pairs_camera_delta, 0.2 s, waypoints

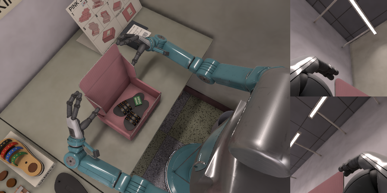R -76 -177 889, -60 73 -34, -35 -62 -71, 96, tips 17 -13 123, 22 106 124, 4 107 125. L -213 26 803, 47 -83 30, 42 51 76, 96, tips 15 9 123, 21 -106 124, 4 -107 126. Base. Camera 1818, -1 -39 -92

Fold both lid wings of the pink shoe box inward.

R: position x=-8 y=-2 z=+5 rotation rx=-5.5 ry=+5.7 rz=-4.5 thumb thumb_x=-1 thumb_y=+4 thumb_z=+1 index index_x=+0 index_y=+0 index_z=+0 middle middle_x=+0 middle_y=+0 middle_z=+0 | L: position x=-6 y=-3 z=+6 rotation rx=-3.7 ry=+7.9 rz=-1.2 thumb thumb_x=+1 thumb_y=-2 thumb_z=+1 index index_x=+0 index_y=+1 index_z=+1 middle middle_x=+0 middle_y=+0 middle_z=+0
